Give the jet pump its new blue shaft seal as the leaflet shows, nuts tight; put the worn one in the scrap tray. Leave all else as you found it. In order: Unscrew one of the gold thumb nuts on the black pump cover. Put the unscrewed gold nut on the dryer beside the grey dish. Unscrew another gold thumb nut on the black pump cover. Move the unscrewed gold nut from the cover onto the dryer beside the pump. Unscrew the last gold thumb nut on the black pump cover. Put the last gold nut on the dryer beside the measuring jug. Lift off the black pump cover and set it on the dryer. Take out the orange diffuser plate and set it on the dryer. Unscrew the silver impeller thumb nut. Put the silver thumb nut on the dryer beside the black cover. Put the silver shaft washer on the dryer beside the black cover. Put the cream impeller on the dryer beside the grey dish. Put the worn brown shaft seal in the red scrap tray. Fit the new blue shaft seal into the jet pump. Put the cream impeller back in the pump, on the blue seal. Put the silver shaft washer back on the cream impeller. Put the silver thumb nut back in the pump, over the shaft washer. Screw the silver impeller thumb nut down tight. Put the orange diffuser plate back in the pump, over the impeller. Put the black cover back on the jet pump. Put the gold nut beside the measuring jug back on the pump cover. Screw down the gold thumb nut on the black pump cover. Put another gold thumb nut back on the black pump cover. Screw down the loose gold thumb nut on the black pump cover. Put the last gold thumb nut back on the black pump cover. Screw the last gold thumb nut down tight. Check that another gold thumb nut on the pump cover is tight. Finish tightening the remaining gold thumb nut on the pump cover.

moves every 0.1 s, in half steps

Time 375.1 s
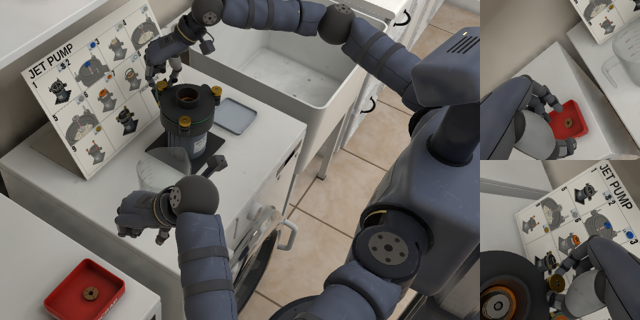C549 R475724497500600500403500477011t515528624i516564625m507544563r490543556l478542551e577683516 L479714384500600500587500451025t514481625i515426625m507457574r490460566l478461560e521687296

Rt500497500i500503500m500500502r500498502
Rt499495500i502505500m500500503r500499503l500499502
Rt494497500i507503500m500500503l501499502
Rt488502500i512498500r500500502l501499502
Rt485507500i513494500m500500502
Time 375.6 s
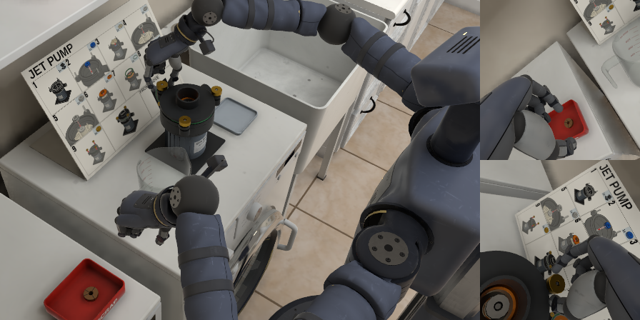C549 R475724497500600500403500477015t506526624i525567625m507544566r490542559l478540554e577683516 L479714384500600500587500451025t514481625i515426625m507457574r490460566l478461560e521687296

Rt489509500i509492500r500499502l500500501
Rt499510500i502490499m500500502l500500501
Rt509514499i494486497l500500501
Rt514516497i491483494
Rt516510499i493488496
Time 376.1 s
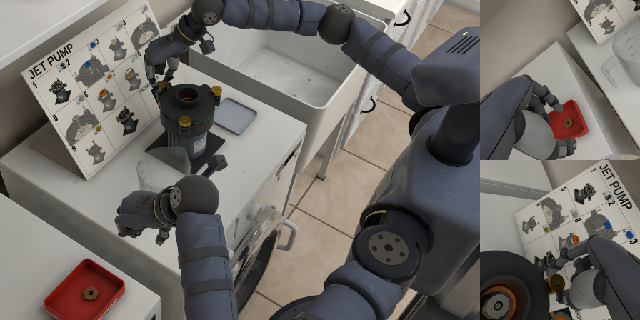C549 R476724497500600500403500477001t501535624i529557625m507544569r490541561l478540555e577683516 L479714384500600500587500451025t514481625i515426625m507457574r490460566l478461560e521687296

Rt515510498i493488495r500500501l501500501
Rt516511498
R500500500500500500500t516512497i493487494m500500501
Rt517513496i493487493
Rt518514495i493487493
Ri494487494
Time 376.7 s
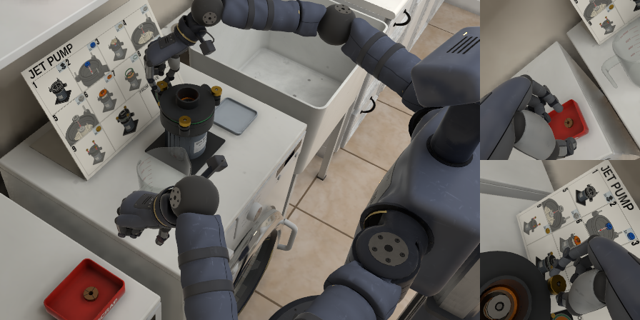C549 R475724496500600500403500476004t501533623i523560625m507544569r490541562l479540556e577683516 L479714384500600500587500451025t514481625i515426625m507457574r490460566l478461560e521687296

Rt519515495i495486494
hold
Rt516497502i495505501
Rt516494502i496508501
Rt513494501i497507500
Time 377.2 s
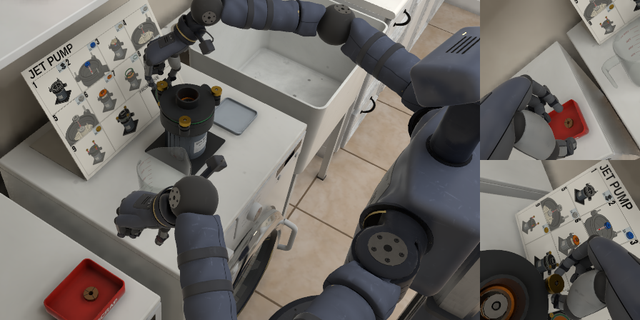C549 R475724497500600500403500476013t511527624i516566626m507544569r490541562l479540556e577683516 L479714384500600500587500451025t514481625i515426625m507457574r490460566l478461560e520687296

Rt501497500i502503500
Rt494499501i510499500
Rt486505500i515495500
Rt486508500i514492500
Rt494509499i506491499
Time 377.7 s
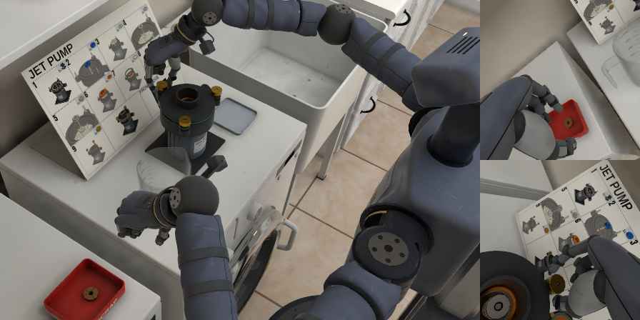C549 R475724497500600500403500476011t501529624i530564626m507544569r490541562l479540556e577683516 L479714384500600500587500451025t514481625i515426625m507457574r490460566l478461560e521687296

Rt505513499i497488497
Rt512516498i491484495
Rt515511499
hold
Rt515511498i494488495
Rt515511497i493487494
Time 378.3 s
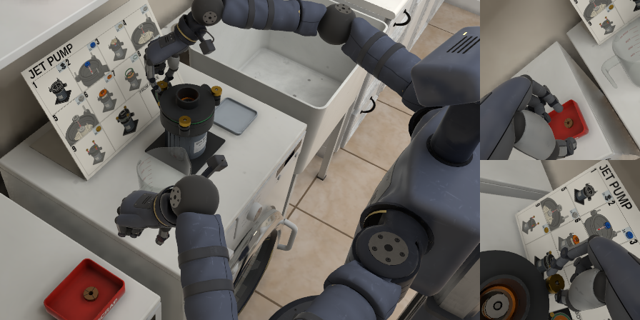C549 R475724497500600500403500476002t502534624i528558625m507544569r490541562l479540556e577683516 L479714384500600500587500451025t514481625i515426625m507457574r490460566l478461560e521687296

Rt515512496i492487494
Rt516513495i492487493
Rt518514495
Rt518516495i495485494
Rt519517495
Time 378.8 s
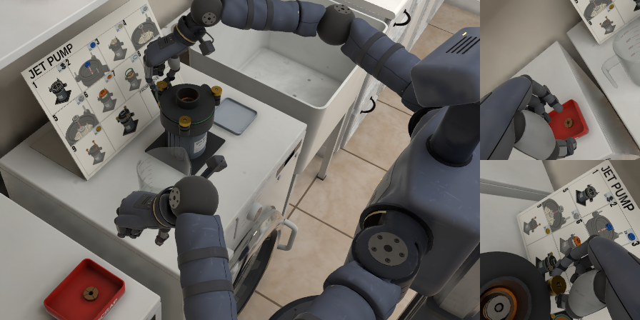C549 R475724496500600500403500475007t501531623i520561625m507544569r490541562l479540556e576683516 L479714384500600500587500451025t514481625i515426625m507457574r490460566l478461560e521687296

Rt515516496i498485495
Rt511509498i500490497
Rt510497500i500501499
Rt510491501i499506500
hold
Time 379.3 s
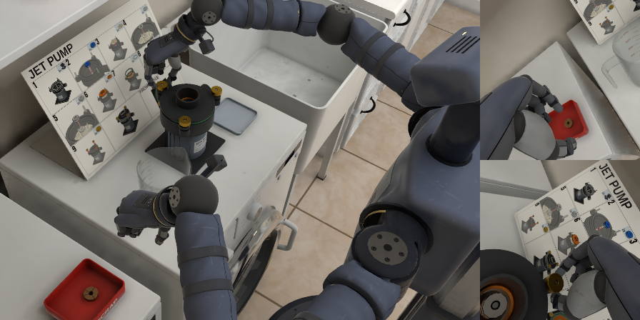C549 R475724497500600500403500476013t512527623i515566625m507544570r490541562l479540556e577683516 L479714384500600500587500451025t514481625i515426625m507457574r490460566l478461560e520687296

Rt504497500
Ri501502500
Rt499500500i501501500
Rt500500501i499500500
Ri499500500m500499503r500500502l500500501
Rt500500501m500499504l500499503
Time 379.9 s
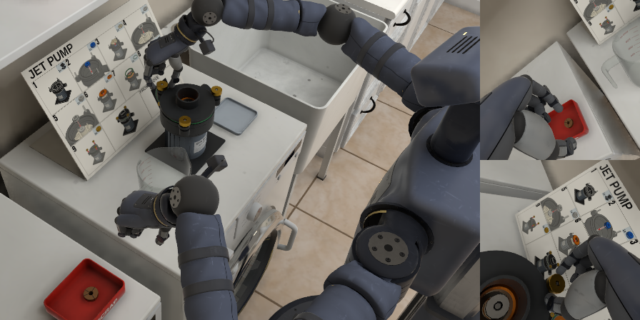C549 R475724497500600500403500476018t516524624i515569625m507544570r490541562l479540556e577683516 L479714384500600500587500451025t514481625i515426625m507457574r490460566l478461560e521687296

hold
Rm499500502r500500502
hold
Rt499495499i500505500r500500502
Rr500499501
hold
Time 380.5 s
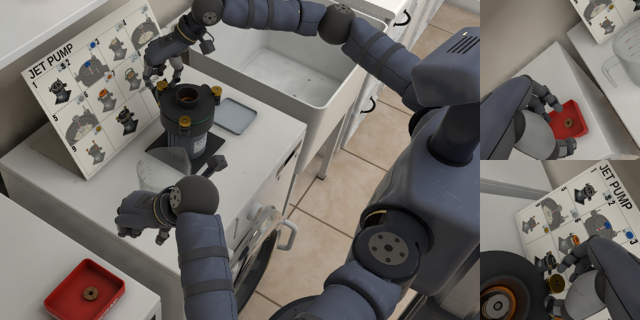C549 R475724497500600500403500477024t515520624i515574625m506543574r490540566l479539559e577683516 L479714384500600500587500451025t514481625i515426625m507457574r490460566l478461560e521687296

Rt500499500i500501500
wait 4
R500486500
R500464500
R507450487
R521452464
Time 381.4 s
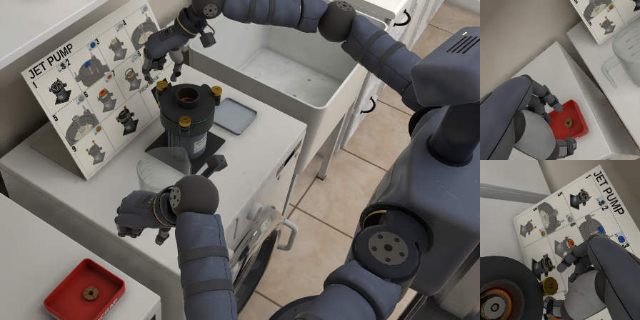C549 R475719497500600500403500477025t515519624i515574625m506543574r490540566l479539559e577680516 L479714384500600500587500451025t514481625i515426625m507457574r490460566l478461560e521687296

R531468443
R541492427
R546510420e518486513
R546516418
R540514426
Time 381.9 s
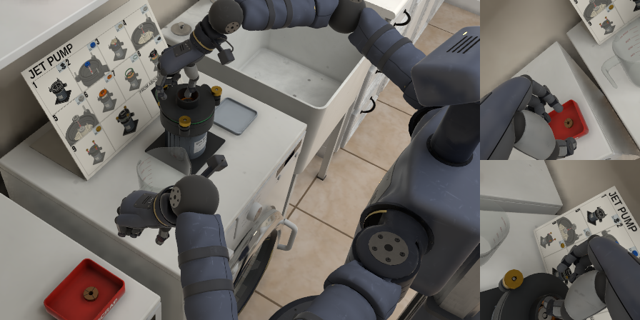C549 R486715477500600500403500477025t515519624i515574625m506543574r490540566l479539559e581676519 L479714384500600500587500451025t514481625i515426625m507457574r490460566l478461560e521687296

R530510441
R519506462
R512504480
R506502492
hold
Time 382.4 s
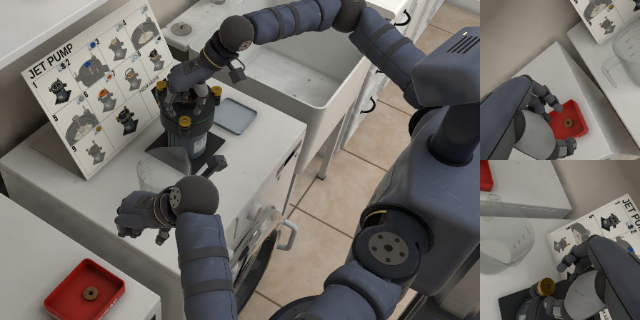C549 R491717468500600500403500477025t515519624i515574625m506543574r490540566l479539559e581676519 L479714384500600500587500451025t514481625i515426625m507457574r490460566l478461560e521687296

hold
hold
R500512500t500502500i500499500
R501524499t501507499i501493499m500500499r500500499l500500499
R501530499t500502500i500498500m500500501r499500500l500500501
R504526499t500507499i500493499m500500499r500501499l500500499
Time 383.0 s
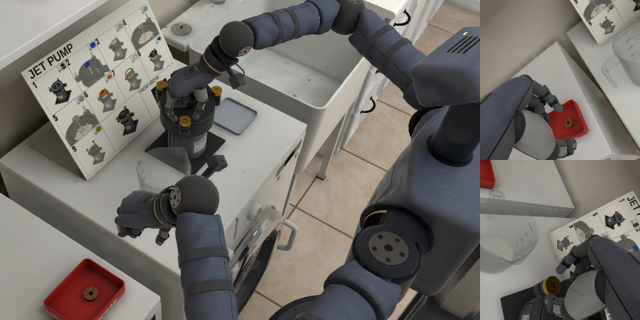C549 R491721468500600500403500476018t515524624i516570625m506543573r490540565l479539559e581678519 L479714384500600500587500451025t514481625i515426625m507457574r490460566l478461560e521687296

R517516486t499499501i499501501m500500501r500500501l500500501
R530504477t500504500i500495500m500501500r500501500l501500500e510494507
R518498496t500497501i500501501m500500501r500500501e508494506
R497498525i500501500e508498506
R489502546m500500501
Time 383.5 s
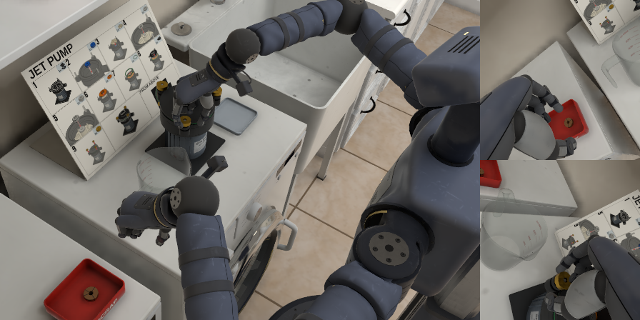C549 R494723466500600500403500476019t515524624i516573626m506543574r490540566l479539559e583678520 L480714383500600500587500451025t514481625i515426625m507457574r490460566l478461560e521687296

R489502552
R471502530i499495499
R455498499
R471498470i500499500
R498500458
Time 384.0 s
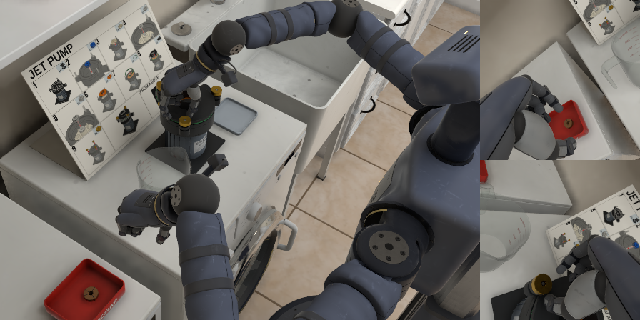C549 R487723470500600500403500476020t514522625i515571625m506543574r490540566l479539559e580679518 L479714384500600500587500451025t514481625i515426625m507457574r490460566l478461560e520687296

R511500456
R514500454t506503500
R530498471t508507500
R544498497t505507499e532490525
R529500528t501502500e532494525
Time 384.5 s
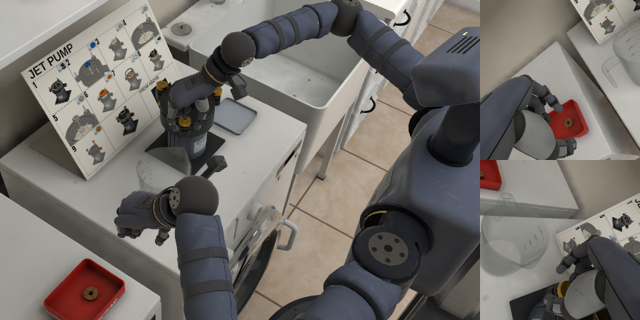C549 R494723463500600500403500476019t517523625i515571626m506543574r490540566l479539559e581678519 L479714383500600501587500451025t514481625i515426625m507457574r490460566l478461560e521687296

R502500542t499499500
R490502548
R488502548
R472502526t499500500i499494499
R456498498t499500500
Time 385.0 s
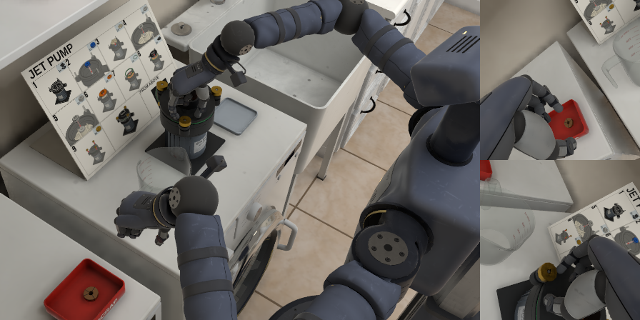C549 R492723473500600500403500477020t516523625i515572626m506543574r490540566l479539559e583679521 L479714384500600500587500451025t514481625i515426625m507457574r490460566l478461560e521687296

R471498472i500499500
R500500459
R511500454
R514498454t505503500
R529498472t507506500e507490504
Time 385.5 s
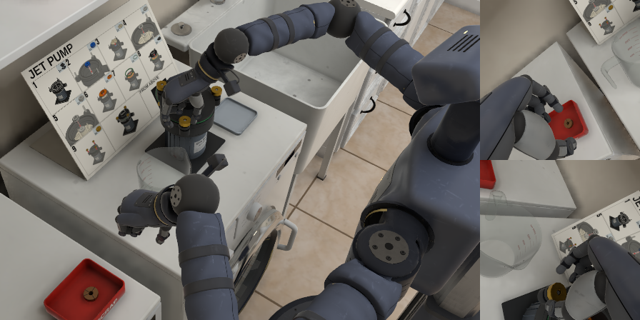C549 R489723465500600500403500477025t511517625i515571626m506543574r490540566l479539559e578679517 L480714384500600500587500451025t514481625i515426625m507457574r490460566l478461560e521687296

R542500498t505507499e531490523
R529500525t501502500e532498525
R503500541t499500500e519502515
R490500548
R489502549t499499500
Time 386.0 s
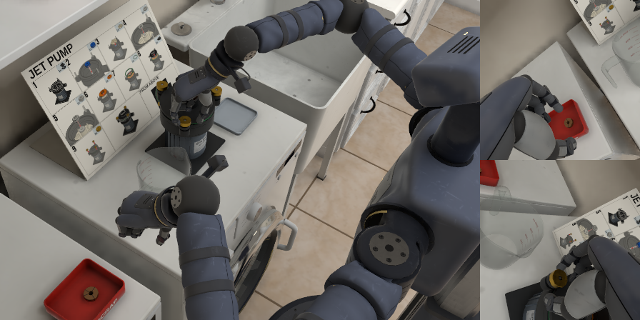C549 R494723469500600500403500476021t516524624i516575626m506543574r490540566l479539559e584678521 L479714384500600500587500451025t514481625i515426625m507457574r490460566l478461560e521687296

R472502526
R455500499
R471500472
R498500458
R511498454
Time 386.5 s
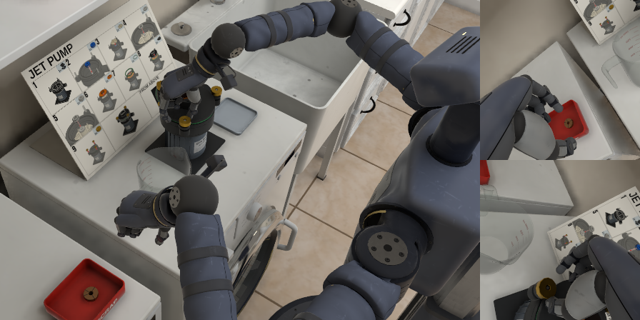C549 R488723469500600500403500477022t510520624i515571626m506543574r490540566l479539559e579679518 L479714384500600500587500451025t514481625i515426625m507457574r490460566l478461560e520687296

R511498456
R512500486t508507500
R514502520t506508500
R511502529t502502500 L499500499
Rt499501500 L501498504
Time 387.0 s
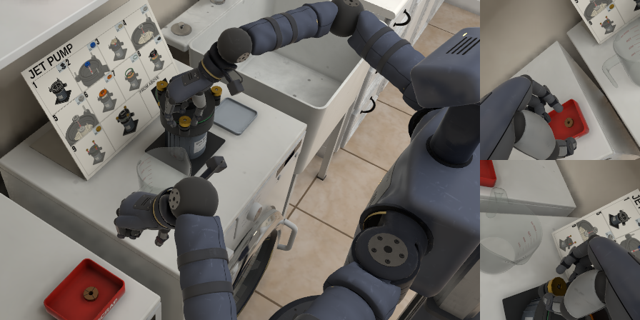C549 R491724467500600500403500476019t517524625i515571626m506543574r490540566l479539559e581679519 L479714383500600500587500451025t514481625i515426625m507457574r490460566l478461560e521687296

R503500506
Rt499499500
R500500497t499499500
Rt499504500i499496500
Rt500506500i500494500
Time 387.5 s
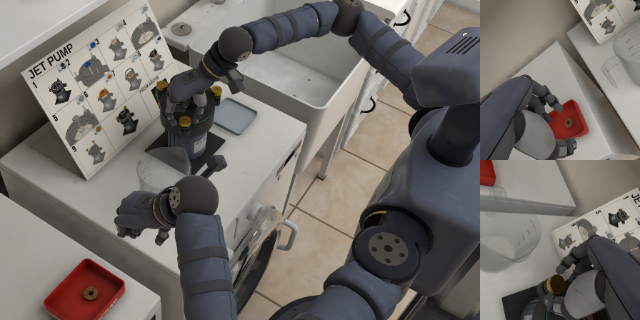C549 R491724467500600500403500476019t515523625i515571626m506543574r490540566l479539559e581679519 L479714384500600500587500451025t514481625i515426625m507457574r490460566l478461560e520687296

Rt500506500i500494500
Rt500501500i501493500
Rt500503499i500496499
Rt500510497i501491497m500500498r500500498l500500499
Rt501517495i502486495m500500497r500500497l500500497
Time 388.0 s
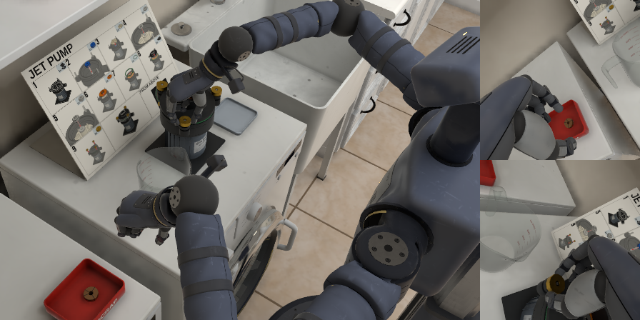C549 R491724468500600500403500477012t515527625i515565626m506543574r490540566l479539559e581679519 L479714384500600500587500451025t514481625i515426625m507457574r490460566l478461560e520687296

Rt502519494i503483494m500500497
R500498500m500500497r500500497l501500497
Rm500500497r500500497
Rm500500497l501501498
Rm500500497r500500497l500500498
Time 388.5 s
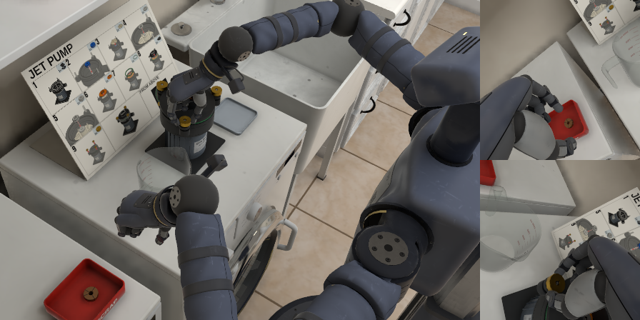C549 R491724468500600500403500476011t515528624i516564625m506544569r490540561l479540555e581679519 L479714384500600500587500451025t514481625i515426625m507457574r490460566l478461560e520687296

hold
Rm500500497r500501497l500500498
hold
Rm500500497l500501498
Rr499501498
hold
Rt503518495m500501498r499501499l500501499
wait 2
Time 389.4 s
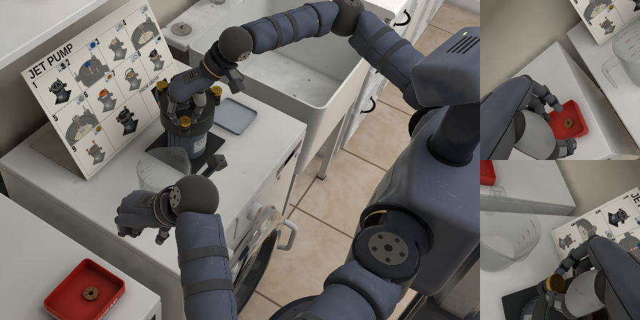C549 R491724468500600500403500476011t515528624i516564625m506545562r490542556l478541551e581679519 L479714384500600500587500451025t514481625i515426625m507457574r490460566l478461560e520687296

Rr500501499
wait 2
Rt501511497i501489497m500500501r500499501l500500501
Rt500497500i500503500m500500502r500499502l500499502
Rt499495500i502505500m500500503r500499503
Rt494497500i507503500l501499502
Rt488502500i512499500m500500502r500500502l501500502
Rt485507500i513494500m500499502r500500502
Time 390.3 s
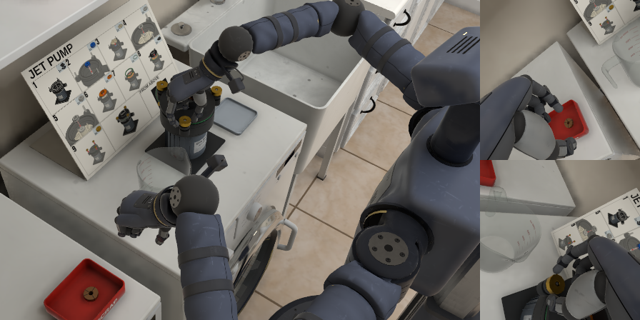C549 R491723468500600500403500476017t509525624i523568625m506545565r490541559l478540553e581679519 L479714384500600500587500451025t514481625i515426625m507457574r490460566l478461560e520687296

Rt489509500i509492500
Rt499510500i502490499m500500502r500500501l500500501
Rt509514499i494486497r500500501
Rt514516497i491483494
Rt515511499i492488496
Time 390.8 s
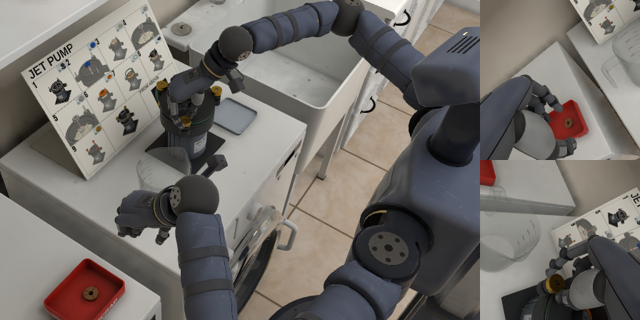C549 R491723468500600500403500477001t501535624i530557625m506544568r490541561l478541555e581679519 L479714384500600500587500451025t514481625i515426625m507457574r490460566l478461560e520687296

Rt515510498i492488495r500500501l501500501
Rt515511497i492488494m500500501
Rt515513496
Rt515515495i494486493
Rt515516495i494486494
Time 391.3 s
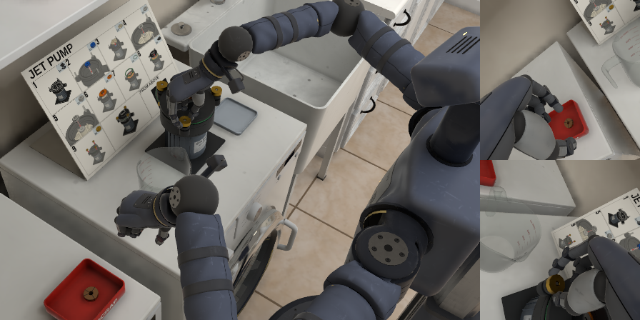C549 R491724468500600500403500476006t505531624i525560625m506544569r490541562l479540556e581679519 L479714384500600500587500451025t514481625i515426625m507457574r490460566l478461560e520687296

Rt516517495i494485494
Rt516517495i495484494
Rt515519494
Rt511498500i496503500
Rt511496500i497506500
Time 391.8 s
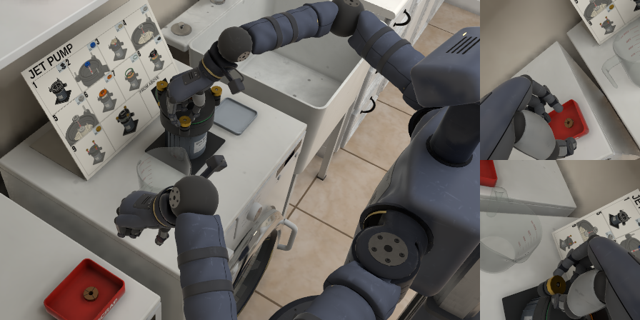C549 R491724467500600500403500476011t507528624i517563625m506544569r490541562l479540556e581679519 L479714384500600500587500451025t514481625i515426625m507457574r490460566l478461560e520687296

Rt510496500i497506500
Rt500498500i503503500
Rt490500500i510499500
Rt485505500i515495500
Rt486508500i514492500
